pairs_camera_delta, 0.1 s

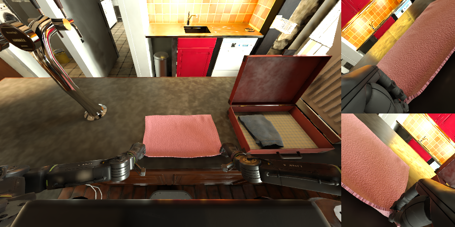R 277 210 611, 0 53 85, 0 -85 53, 0, tips 14 34 104, 18 44 106, 3 40 104, -10 38 102, -23 40 92. L -146 212 608, 2 53 85, -23 83 -51, 0, tips 13 -28 103, 18 -40 105, 3 -39 106, -10 -38 102, -23 -40 92. Base. Head 0 52. Camera 636, 0 -62 -79

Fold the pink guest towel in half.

R: position x=+0 y=-3 z=-4 thumb thumb_x=+6 thumb_y=+41 thumb_z=-30 index index_x=-3 index_y=-27 index_z=-15 middle middle_x=+2 middle_y=-10 middle_z=-7 ring ring_x=+0 ring_y=+0 ring_z=+0 little little_x=+0 little_y=+1 little_z=+0 | L: position x=-1 y=-4 z=-3 rotation rx=-0.6 ry=+0.0 rz=+0.0 thumb thumb_x=+5 thumb_y=-39 thumb_z=-24 index index_x=-4 index_y=+25 index_z=-15 middle middle_x=+2 middle_y=+13 middle_z=-8 ring ring_x=+0 ring_y=-1 ring_z=+0 little little_x=+0 little_y=+0 little_z=+0 | base forward=+0 left=+0 turn_left=+0.0
